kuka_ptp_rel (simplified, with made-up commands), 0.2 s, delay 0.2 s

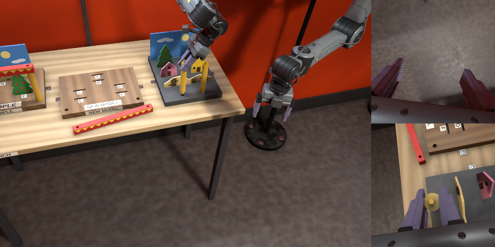R joints -14 65 -43 127 -54 -87 2, 196 -394 1004, 24 -52 -82, -91 -42 0, 23. L joints 9 -7 -40 85 2 -96 39, 388 -53 990, 0 0 -100, 0 100 0, 94. Torso joints 676. Base. Camera 1276 -285 1847, -67 -5 -74, -14 99 6

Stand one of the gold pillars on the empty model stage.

R: PTP_REL {A1 -4.29, A2 6.55, A3 7.12, A4 -0.74, A5 0.54, A6 7.74, A7 0.48}
R: GRIP(0.0)
L: PTP_REL {A1 -0.02, A2 0.05, A3 0.02, A4 0.06, A5 -0.01, A6 -0.03, A7 -0.02}
